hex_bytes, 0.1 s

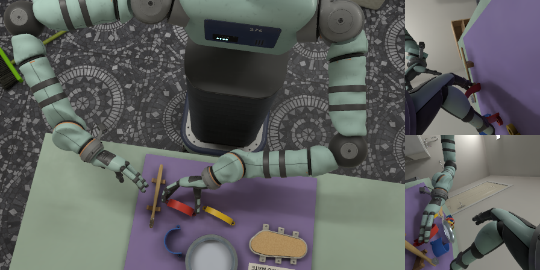R -181 1009 163, 42 71 -57, 72 -64 -27, 81, tips 13 -11 103, 18 89 104, 4 90 106. L -60 1132 120, -32 58 -75, 93 4 -36, 81, tips 13 10 103, 18 -89 104, 3 -89 105. Base. Camera 1170, 0 96 28, 100 0 0

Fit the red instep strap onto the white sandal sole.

800800800800800800000800800800800800800800800800800800800800800800000800800800800800800800800800800800800
